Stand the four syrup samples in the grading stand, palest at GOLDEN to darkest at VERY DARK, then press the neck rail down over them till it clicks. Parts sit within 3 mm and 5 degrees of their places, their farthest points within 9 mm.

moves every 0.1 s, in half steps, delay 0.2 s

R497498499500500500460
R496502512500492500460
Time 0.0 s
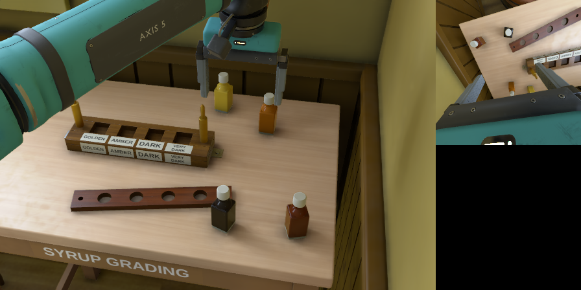C543 R507630419500600500402500519110

R494510534500480500460
R492518557500466500475
R490526573500458500500
R488528580500454500500
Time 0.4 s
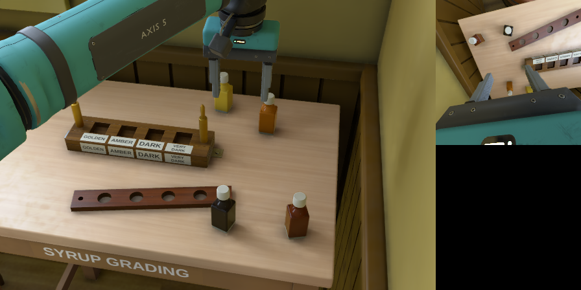C543 R507631422500600500401500513061

R489528582502452499500
R488526584502452499500
R490526583502452499500
R488528584500452500500
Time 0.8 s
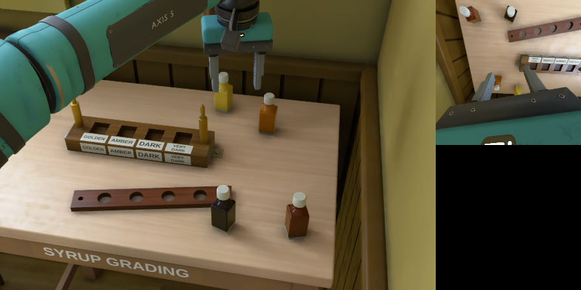C543 R505637437500600500401500483061

R490528583500452500500
R490528583500452500500
R489526582500454500500
R487528582501454502500
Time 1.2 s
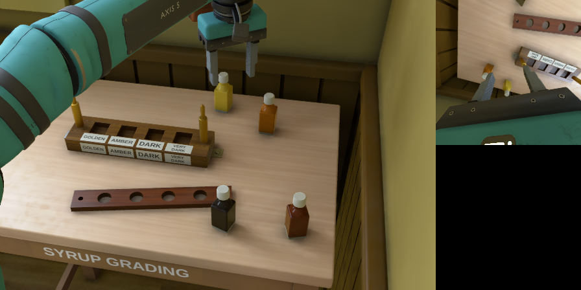C543 R504642451500600499410500457061

R487528582503452501500
R488528584502452499500
R490528583502452499500
R490526583500452500500
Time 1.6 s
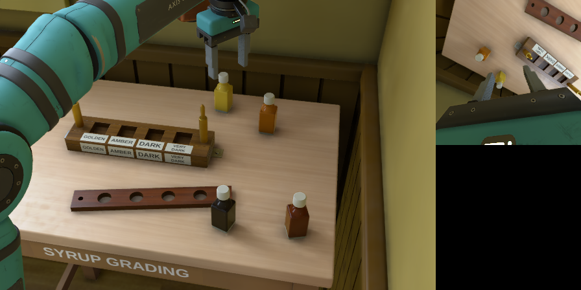C543 R502646463500600500422500437061

R489528582500452500500
R489528582500452500500
R487530582500454500500
R490532568502462499500
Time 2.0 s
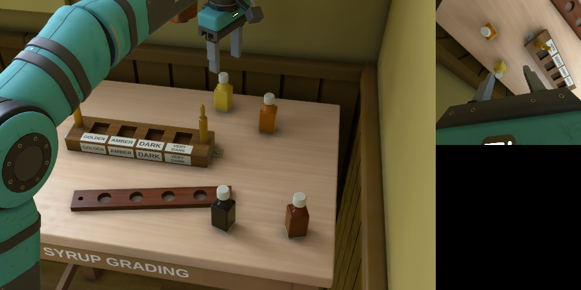C543 R501651477500600500442500419061

R492536550502472499500
R496530527502484499500
hold
hold
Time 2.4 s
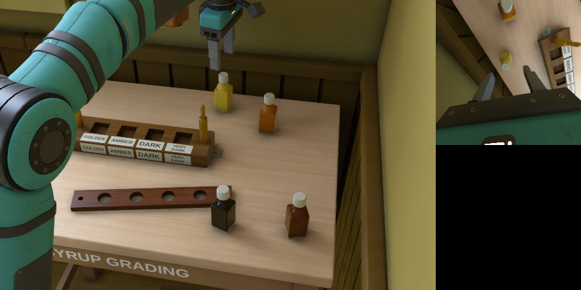C543 R500658488500600500461500408061

R497500499
hold
hold
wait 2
R497496497
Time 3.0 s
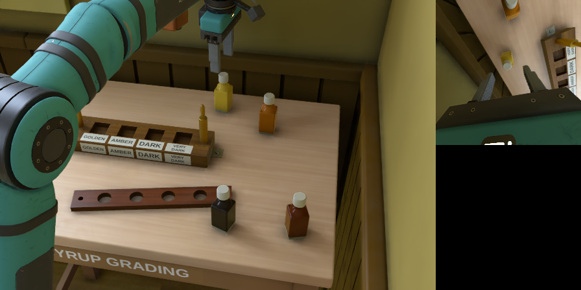C543 R500659489500600500462500408061

R497494497
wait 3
R500518500
R501540502500498500500
R501568502
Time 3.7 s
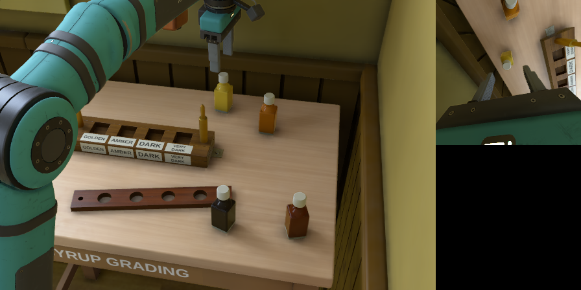C543 R500658489500600500462500408061

R501582502
R500582500
R497574499
R497556499
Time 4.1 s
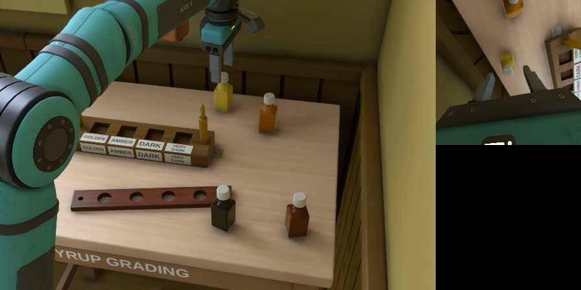C543 R500669489500600500463500407061

R497540499
R497522499
hold
hold
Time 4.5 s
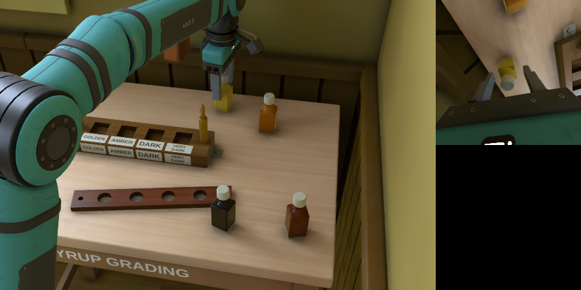C543 R500679489500600500463500407061

R499498496500500500464
hold
hold
hold
hold
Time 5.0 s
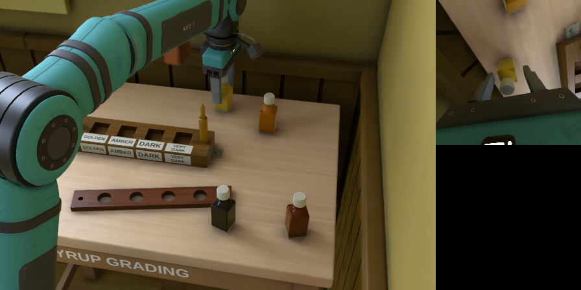C543 R500680489500600500463500407061

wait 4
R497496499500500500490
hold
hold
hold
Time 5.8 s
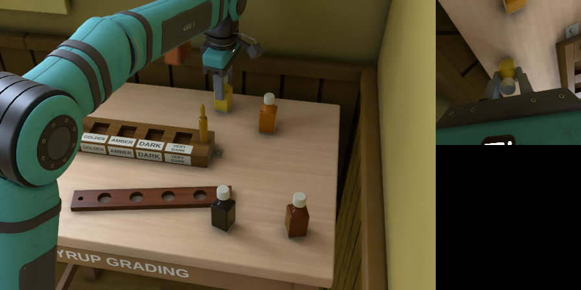C543 R500680489500600500463500407033

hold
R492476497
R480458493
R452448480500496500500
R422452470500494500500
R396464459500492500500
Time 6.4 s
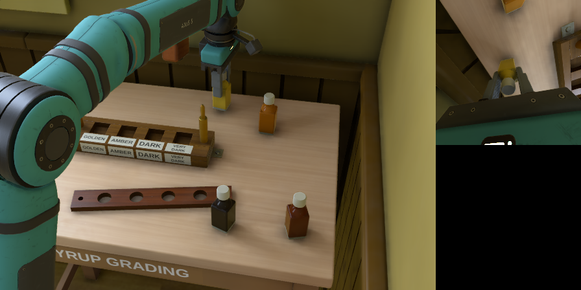C543 R498675488500600500463500407034

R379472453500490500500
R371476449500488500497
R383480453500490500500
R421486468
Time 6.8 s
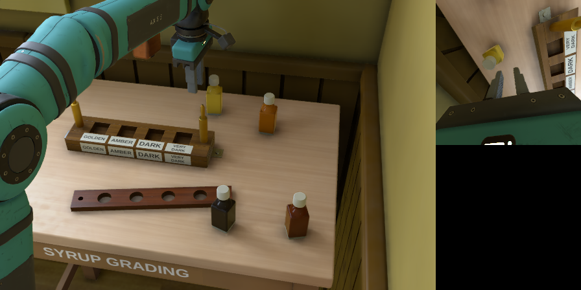C543 R480670481501600500468500405025

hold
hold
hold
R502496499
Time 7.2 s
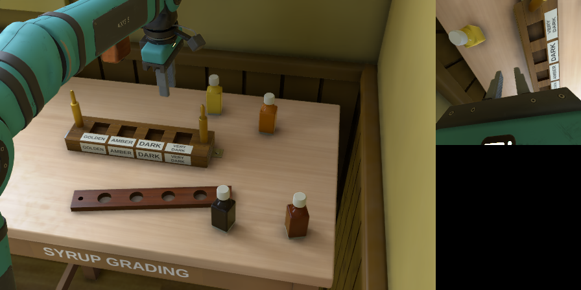C543 R470669478501600500470500404025

R522486507500494500500
R548476518500488500500
R580464529500482500500
R600454536500476500500
R603454537500476500500
